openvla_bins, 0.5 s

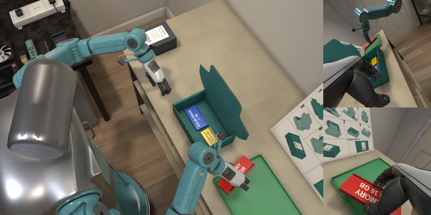R 267 241 1128, 30 21 93, 70 61 -37, 51, tips 15 12 124, 21 77 125, 4 78 125. L -12 -78 1278, 13 53 84, -67 -58 47, 48, tips 15 -16 124, 21 -78 125, 4 -78 125. Base. Camera 1209, -6 -46 -89

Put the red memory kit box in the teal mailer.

87 87 130 123 95 66 93 129 135 127 128 123 128 128 126 128 128 128 128 128 128 128 127 128 128 128 128 128 128 128 128 128 128 128 128
